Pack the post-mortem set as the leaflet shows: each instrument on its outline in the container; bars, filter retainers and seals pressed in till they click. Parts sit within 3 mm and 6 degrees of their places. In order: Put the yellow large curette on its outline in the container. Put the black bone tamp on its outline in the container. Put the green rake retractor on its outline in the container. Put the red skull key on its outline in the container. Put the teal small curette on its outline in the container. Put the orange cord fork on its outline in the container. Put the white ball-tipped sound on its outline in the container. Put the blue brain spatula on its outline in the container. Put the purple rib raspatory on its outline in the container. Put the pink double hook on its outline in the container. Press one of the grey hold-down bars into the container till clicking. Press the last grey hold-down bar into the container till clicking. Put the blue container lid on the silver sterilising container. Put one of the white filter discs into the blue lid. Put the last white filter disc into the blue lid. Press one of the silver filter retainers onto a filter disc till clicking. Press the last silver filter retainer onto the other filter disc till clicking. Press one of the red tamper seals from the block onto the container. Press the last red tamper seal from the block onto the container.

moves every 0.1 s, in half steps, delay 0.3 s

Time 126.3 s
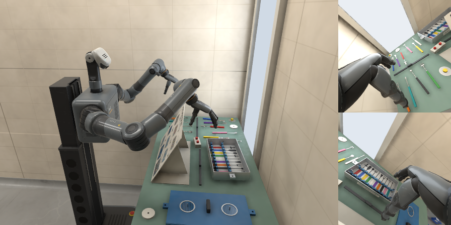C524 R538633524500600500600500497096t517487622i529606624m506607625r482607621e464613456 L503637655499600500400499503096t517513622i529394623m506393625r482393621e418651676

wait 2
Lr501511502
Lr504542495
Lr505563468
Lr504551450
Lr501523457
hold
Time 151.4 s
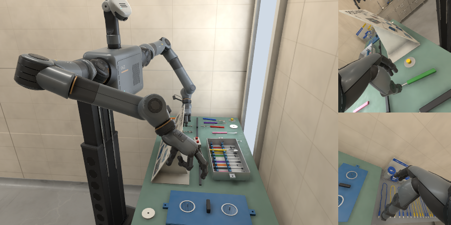C524 R509614407500600500589500455096t517487622i529606623m506607625r487540566e399540423 L517684633501600500503500600035t517479623i526428624m506427624r487460567e485557662

L472524540e475526512
L483520523e480522510
L493516511e487518505
L497510503e491510504
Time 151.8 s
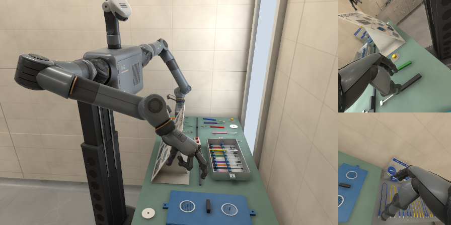C524 R509613407500600500589500455096t517487622i529606623m506607625r487540566e399541423 L510690644501600500503500600035t517479623i526428624m506427624r487460567e480561664

Le493502503
L500500500
hold
hold
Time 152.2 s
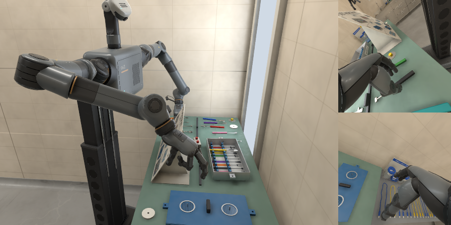C524 R509614407500600500589500455096t517487622i529606623m506607625r487540566e399540423 L509691645501600500503500600035t517479623i526428624m506427624r487460567e477564665

L500512500t500495500i500504500m500505500
L503524501e486530503
L503526501t500495500i500504500m500505500e480534503
L501520502t500496500i500504500m500505500e485526501
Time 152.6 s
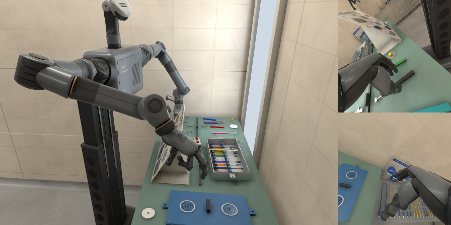C524 R509614407500600500589500455096t517487622i529606623m506607625r487540566e399540423 L509692645501600500503500600033t517478623i526428624m506428624r487460567e477565665

L500512500t500496500i500504500m500505500e487514501
L500508500i500504500m500505500e492512501
L500504500t500496500i500504500m500505500e492508501
Lt500496500i500504500m500505500e490508502
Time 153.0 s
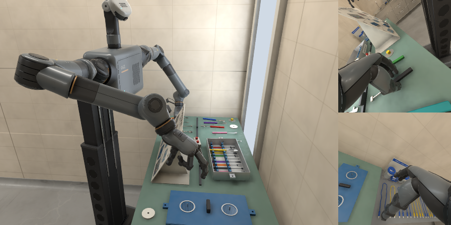C524 R509613407500600500589500455096t517487622i529606623m506607625r487540566e399540423 L509697646500600500503500600020t517472623i525435624m506436625r487460567e473571665

Lt500496500i500504500m500505500
Lt500495500i500504500
L499502498t500494500i500505500e492506501
L499500498t500493500
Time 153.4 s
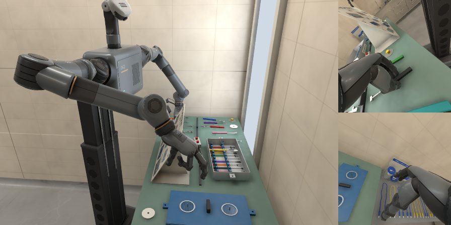C524 R508614407500600500589500455096t517487622i529606623m506607625r487540566e399540423 L509697646500600501503499600014t517471624i525439624m506441625r487460567e472572666

L499496498t501495499i500501500m500502499
L501490497t502489496i500504498m500506497r500499498
L502480499t502484494i499507497m500509496r500500497
L500472500r500500497e487478505
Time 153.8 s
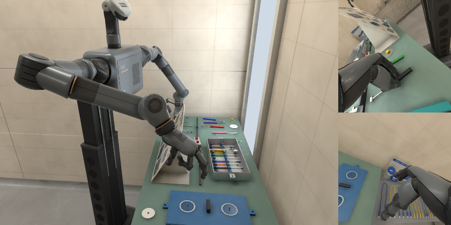C524 R509614407500600500589500455096t517487622i529606623m506607625r487540566e399540423 L509696645500600500503500600009t517467624i525441625m506442625r487460567e471572666

L498472501t502484494i499508497m500509496r500500497e487480505
L498480501r500500497e491486504
L502488499r500500497e494490502
L500494500r500500497e490500502
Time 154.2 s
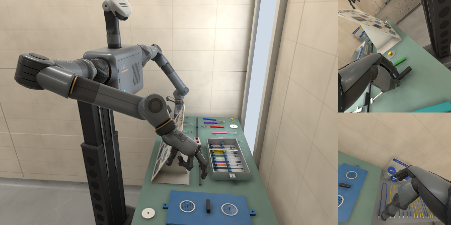C524 R508614407500600500589500455096t517487622i529606623m506607625r487540566e399540423 L509691645500600500503500600007t517466623i525442624m506444624r487460563e470567667

L500498500
Lr500499497
hold
hold
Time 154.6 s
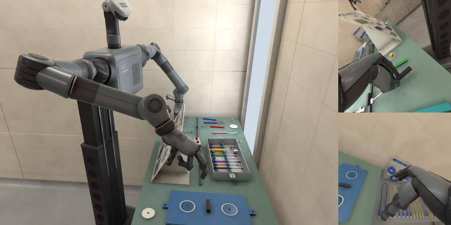C524 R509613407500600500589500455096t517487622i529606623m506607625r487540566e399540423 L509690645500600500503500600007t517466623i524442624m506444624r487460559e468567667

L502478495t501484495r500499499
L509454484
L519440459
L528438434e541430484
